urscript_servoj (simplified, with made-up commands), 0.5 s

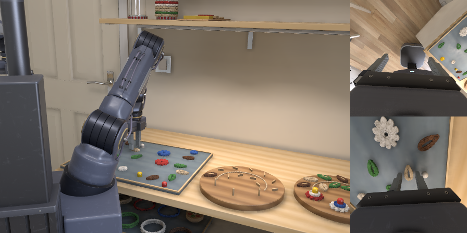R joints 21 36 7 97 -33 46 -39, 473 -336 33, 0 0 -100, 71 -70 0, 36. L joints -31 19 -7 88 -16 81 28, 432 112 291, 0 0 -100, 0 -100 0, 110. Torso joints 492. Base. Camera -940 -178 582, 93 -22 -28, -23 -97 2
right: servoj([0.3699, 0.6351, 0.1156, 1.6878, -0.5731, 0.8070, -0.6749])
right: rq_move(171)
left: servoj([-0.5349, 0.3393, -0.1162, 1.5394, -0.2833, 1.4190, 0.4873])
left: rq_move(0)
set_torso([0.492])
set_base([0.000, 0.000, 0.0000])

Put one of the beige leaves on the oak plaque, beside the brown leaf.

right: servoj([0.3725, 0.6572, 0.1074, 1.6879, -0.5811, 0.7850, -0.6699])
right: rq_move(204)
set_base([0.000, 0.000, 0.0002])
